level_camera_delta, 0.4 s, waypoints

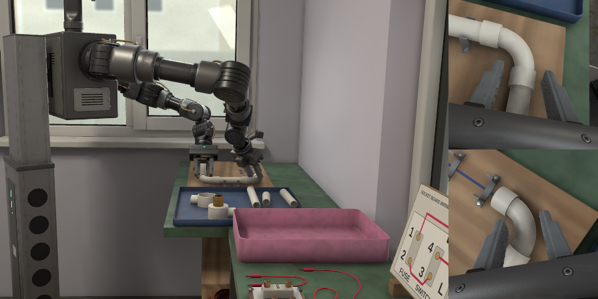R 121 390 1736, 37 83 41, 74 0 -67, 39. L -72 393 1771, 3 67 -74, -100 0 -4, 46. Base. Camera 437, 0 17 99, 100 -2 0

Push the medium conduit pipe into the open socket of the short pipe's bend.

R523471464507476495492 L524466532498475500486 B500500500
